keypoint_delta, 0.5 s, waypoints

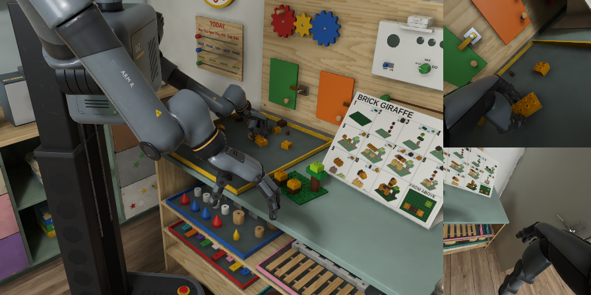R 36 478 672, 0 100 0, 99 0 -12, 96, tips 17 -13 122, 29 106 123, 6 107 125, -18 107 121. L 139 737 1492, 1 100 0, -86 1 -51, 25, tips 16 -25 123, 25 -66 125, 6 -67 124, -13 -40 59. Base. Camera 1464, -1 47 89, 100 1 0

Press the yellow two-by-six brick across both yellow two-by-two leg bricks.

R500500500t500500500 L510445458514500506487501493t506460483i498523492m500519492r500499498 B500500500
